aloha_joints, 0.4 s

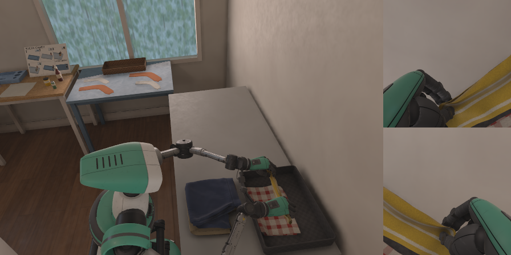R joints 98 38 -78 94 25 -55 66, 731 -88 184, 57 8 -82, 81 9 58, 0, tips 18 46 121, 23 60 126, 3 60 125, -12 53 121, -27 55 109. L joints 84 35 -60 95 18 -61 55, 733 113 180, 57 -2 -82, -82 5 -57, 0, tips 15 -43 122, 20 -57 125, 4 -56 125, -13 -51 122, -28 -53 109. Torso joints 150. Base. Camera 326 -695 1173, 3 78 -62, 99 -9 -6
[1.467, 0.614, -1.039, 1.659, 0.316, -1.073, 0.953, 0.00, 0.015, -0.043, 0.122, 0.020, -0.057, 0.125, 0.004, -0.056, 0.125, -0.013, -0.051, 0.122, -0.028, -0.053, 0.109, 1.716, 0.662, -1.357, 1.647, 0.433, -0.959, 1.152, 0.00, 0.018, 0.046, 0.121, 0.023, 0.060, 0.126, 0.003, 0.060, 0.125, -0.012, 0.053, 0.121, -0.027, 0.055, 0.109, 0.150, 0.000, 0.000, 0.000]

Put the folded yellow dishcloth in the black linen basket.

[1.465, 0.568, -1.042, 1.512, 0.309, -0.968, 0.919, 0.00, 0.018, -0.065, 0.112, 0.020, -0.040, 0.118, 0.005, -0.048, 0.121, -0.013, -0.051, 0.122, -0.028, -0.053, 0.109, 1.695, 0.569, -1.361, 1.484, 0.408, -0.883, 1.133, 0.00, 0.019, 0.065, 0.112, 0.020, 0.042, 0.119, 0.004, 0.051, 0.121, -0.012, 0.053, 0.122, -0.027, 0.056, 0.109, 0.150, 0.000, 0.000, 0.000]
